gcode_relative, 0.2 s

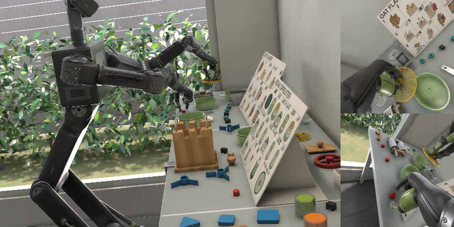R 423 254 28, -1 0 -100, 65 76 0, 20, tips 15 22 125, 15 72 125, 6 43 74, -10 40 66, -22 39 60. L 582 358 145, -1 0 -100, -98 18 1, 10, tips 13 -32 124, 24 -58 125, 6 -56 125, -10 -43 56, -22 -42 51. Base. Camera 542 -1903 583, -8 96 -26, 99 5 -13

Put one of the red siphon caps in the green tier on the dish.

T1 G91 G1 X1.0 Y0.1 Z-5.5 A0.0 B0.0 C0.0 S21.4
T1 M100 (thumb) 0.0 -4.2 0.3
T1 M100 (index) -1.1 3.3 0.1
T1 M100 (ring) 0.0 -0.1 1.2
T2 G91 G1 X0.0 Y0.0 Z0.0 A0.0 B0.0 C0.0 S0.0
T2 M100 (thumb) 1.2 0.0 0.0
